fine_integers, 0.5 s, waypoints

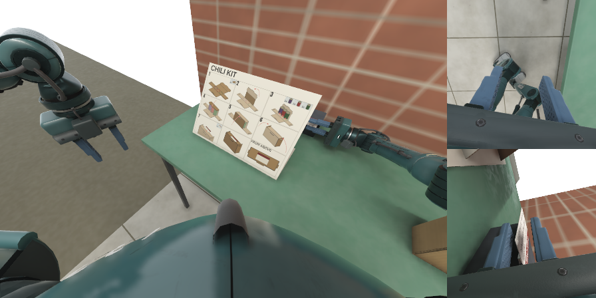R 625 -344 879, 56 83 -7, 4 5 100, 25. L 351 291 1002, 0 0 -100, 65 -76 0, 50. Base. Head 2 48. Camera 108 3 1287, 67 2 -74, 3 -100 0
62543,-34405,87924,5999,19511,18276,2547,35078,29126,100180,-29440,-10901,60,4990,0,0,0,342,8383

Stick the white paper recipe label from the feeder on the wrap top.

62517,-34429,87907,6012,19517,18263,47,35068,29098,100196,-29421,-10920,63,4990,35,-49,-11,323,8372
